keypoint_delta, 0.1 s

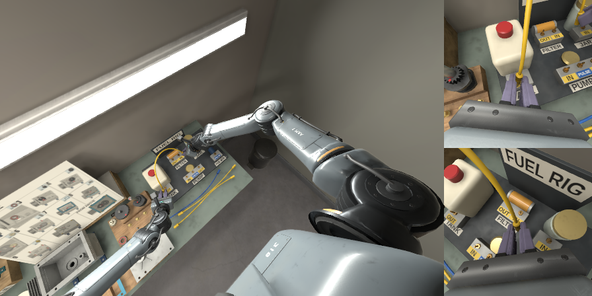R -223 824 340, -59 81 4, 7 0 100, 13. L -317 835 110, -30 68 66, 95 16 27, 13. Base. Camera 919, 0 91 41, 100 0 0

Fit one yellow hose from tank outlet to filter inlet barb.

R486510508476479514474479489 L493510504481473516506480520 B500500500
